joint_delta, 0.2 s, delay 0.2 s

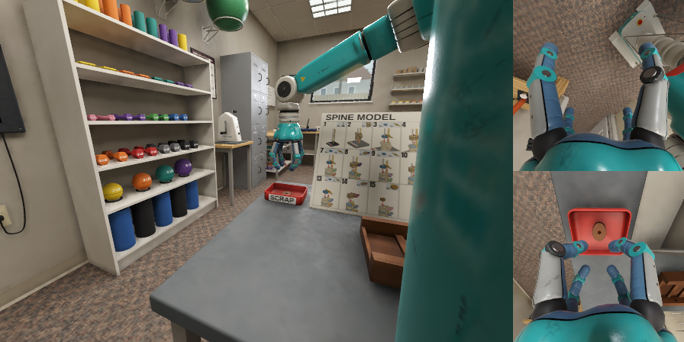R joints 99 96 -117 86 -69 67 31, 424 -585 109, 1 0 -100, -87 50 -1, 44, tips 0 -29 123, 28 0 123, 0 28 123, -28 0 123. L joints 97 77 -57 119 -62 104 -21, 361 260 308, 0 0 -100, 0 -100 0, 126, tips 0 73 123, 73 0 123, 0 -73 123, -73 0 123. Torso joints 342. Base. Head -51 15. Camera 136 -73 241, 60 -76 -25, -78 -62 0

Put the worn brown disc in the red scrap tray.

R644534504615472617623503t500499500i502500500m500502500r498500500 L500501500500500500500500 B500500500
